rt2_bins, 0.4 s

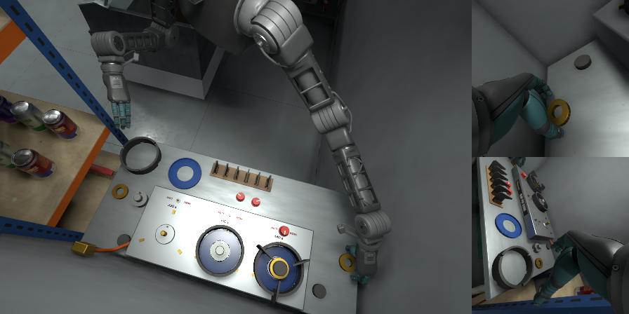R 433 -47 214, 41 2 -91, 30 94 15, 96, tips 15 -12 123, 21 106 124, 4 106 125, -13 107 122. L 182 866 33, -8 7 -99, -64 -77 0, 75, tips 15 -2 124, 24 -91 125, 6 -92 126, -10 -41 65. Base. Camera 500 552 917, -31 -27 -91, -72 70 4

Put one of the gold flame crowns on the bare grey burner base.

0 128 128 128 128 128 128 0 128 128 128 128 128 128 128 128 128 128 128 128 129 128 126 128 128 128 71 128 124 128 128 132 128 128 132 128 128 128 128 128 128 128
